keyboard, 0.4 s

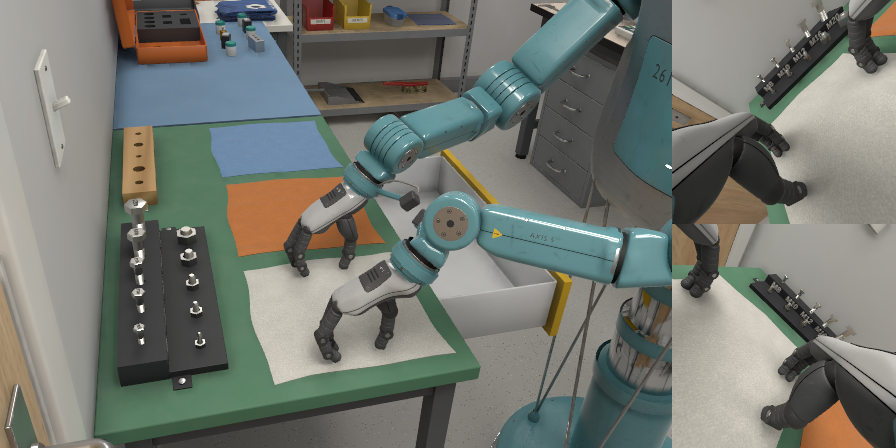R 2 595 825, -1 100 0, -97 -1 -26, 49, tips 15 14 124, 21 78 125, 4 78 125. L 51 595 643, -1 100 0, 97 1 26, 50, tips 15 -14 124, 21 -79 125, 4 -79 125. Base. Camera 1430, 2 53 85, 100 -4 0

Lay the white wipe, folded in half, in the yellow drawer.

R> x13 thumb 0 10 -1 index -1 -7 -1 middle 0 -3 -1 L> r1 w1 x14 thumb 1 -11 -1 index 0 9 0 middle 0 4 0
